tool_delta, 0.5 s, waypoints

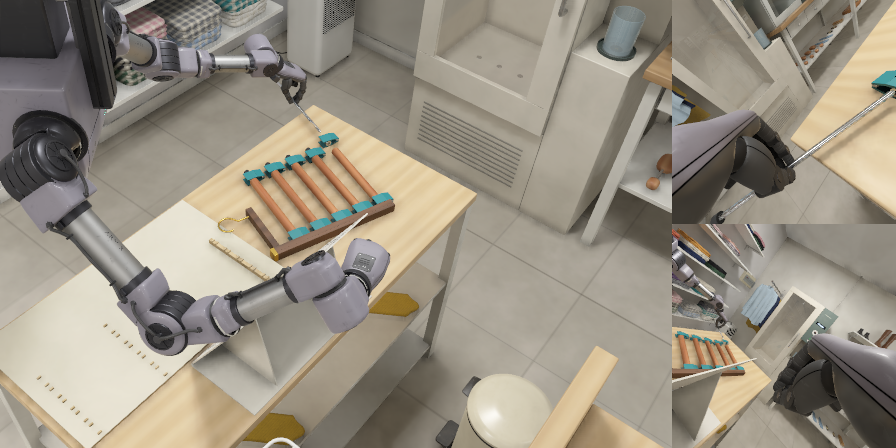R 107 1088 915, 16 87 47, 27 -50 82, 0, tips 15 41 124, 21 51 125, 5 49 125, -12 41 60, -27 39 55. L -54 1399 1841, 0 100 -1, -87 0 -49, 3, tips 15 -37 124, 21 -55 126, 5 -55 125, -12 -43 55, -28 -40 51. Base. Camera 2231, 4 73 69, 100 -5 0

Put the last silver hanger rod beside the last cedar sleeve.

R500500500500500500501t500503499i500498499m500500500r500500500l500500500 L505499512501497498497t502482493i499511496m500507497r500500500l500501500 B500500500
